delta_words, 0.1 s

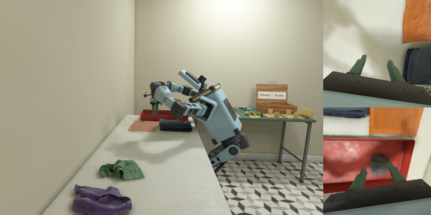R -27 424 2435, -13 99 -3, -97 -13 -20, 60. L -41 386 1824, 0 100 -1, 34 1 94, 60. Base. Camera 597, 0 19 98, 100 -3 0

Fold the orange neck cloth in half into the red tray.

R near 1 tipaway 0 L down 1 near 1 tipaway 0 B497525499
